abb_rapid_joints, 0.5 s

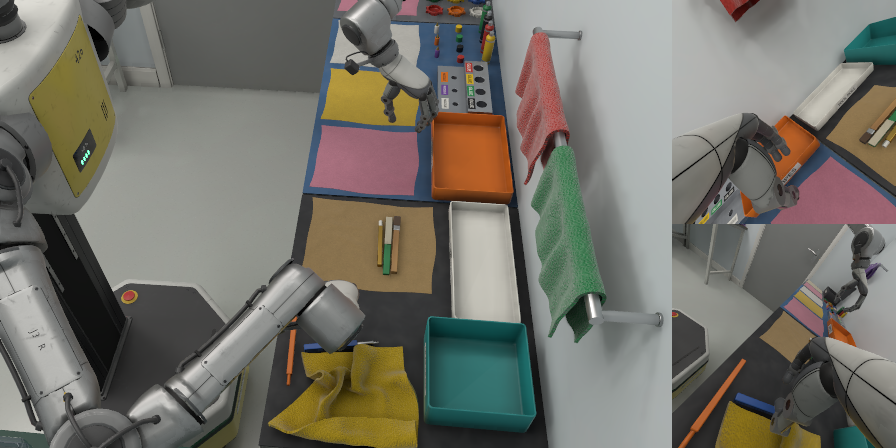R joints 39 57 -46 112 89 -63 -39, 555 -196 66, 1 0 -100, 3 100 0, 12, tips 16 31 122, 18 71 123, 7 47 80, -11 43 71. L joints 72 69 -80 91 -106 42 -150, 679 271 153, 0 0 -100, -96 28 0, 44, tips 14 -20 134, 25 -81 135, 6 -81 135, -11 -82 131. Torso joints 704. Base. Camera 608 -766 1036, -5 64 -77, 100 7 0
T_ROB_R: MoveAbsJ [38.8,56.8,-45.8,112.4,88.7,-63.0,-38.7], vmax, fine, tool0;
T_ROB_R: g_MoveTo 11.7;
T_ROB_R: Set_thumb [16.5,31.1,122.1];
T_ROB_R: Set_index [18.0,71.1,123.2];
T_ROB_R: Set_middle [6.7,46.8,80.1];
T_ROB_R: Set_ring [-10.7,43.2,71.3];
T_ROB_L: MoveAbsJ [72.5,69.4,-80.2,91.3,-105.5,41.8,-149.6], vmax, fine, tool0;
T_ROB_L: g_MoveTo 44.5;
T_ROB_L: Set_thumb [13.6,-20.2,133.6];
T_ROB_L: Set_index [24.7,-80.9,135.2];
T_ROB_L: Set_middle [6.3,-80.9,135.1];
T_ROB_L: Set_ring [-11.2,-82.1,131.3];
Set_torso [703.6];
Set_base [0.0,0.0,0.0];

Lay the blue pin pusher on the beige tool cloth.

T_ROB_R: MoveAbsJ [41.4,53.6,-47.3,104.8,94.7,-68.8,-53.4], vmax, fine, tool0;
T_ROB_R: Set_thumb [16.8,31.4,122.1];
T_ROB_R: Set_middle [6.2,47.0,79.9];
T_ROB_R: Set_ring [-10.7,43.2,70.9];
T_ROB_L: MoveAbsJ [72.5,69.4,-80.2,91.4,-105.5,41.8,-149.6], vmax, fine, tool0;
T_ROB_L: Set_thumb [14.1,-20.1,133.7];
T_ROB_L: Set_ring [-11.3,-81.4,131.3];
